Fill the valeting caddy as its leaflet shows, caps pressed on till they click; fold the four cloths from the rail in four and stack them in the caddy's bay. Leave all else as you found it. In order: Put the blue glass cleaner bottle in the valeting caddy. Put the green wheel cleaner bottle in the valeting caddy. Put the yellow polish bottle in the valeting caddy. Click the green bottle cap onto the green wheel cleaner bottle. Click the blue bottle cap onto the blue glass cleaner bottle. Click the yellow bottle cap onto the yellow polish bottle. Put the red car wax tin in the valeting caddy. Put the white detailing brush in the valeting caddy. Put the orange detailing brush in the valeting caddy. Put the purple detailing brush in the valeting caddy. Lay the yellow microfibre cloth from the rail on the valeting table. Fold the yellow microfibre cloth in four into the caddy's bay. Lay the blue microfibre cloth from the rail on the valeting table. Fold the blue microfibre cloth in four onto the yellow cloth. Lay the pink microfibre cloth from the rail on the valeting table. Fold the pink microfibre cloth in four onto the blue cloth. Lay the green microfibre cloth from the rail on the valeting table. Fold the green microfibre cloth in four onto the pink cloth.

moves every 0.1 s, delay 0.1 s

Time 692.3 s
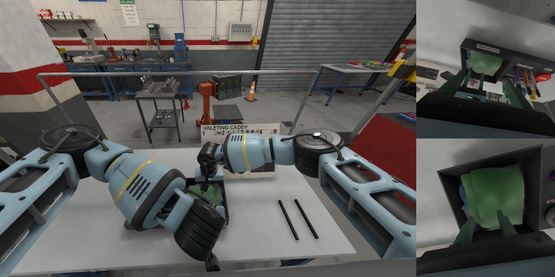C538 R503644337500600494400500495049e569562314 L497617301497588548400500495088e430554307

R501511498 L500500499
R501510499e498502500
R500510500
R500509500
R500509500
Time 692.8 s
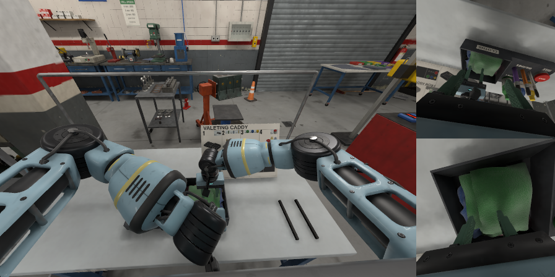C538 R503650336500600494400500495049e569564313 L497617300497588548400500495088e430554308

R500509500
R500507500
R500504500
hold
R500501500500500500497
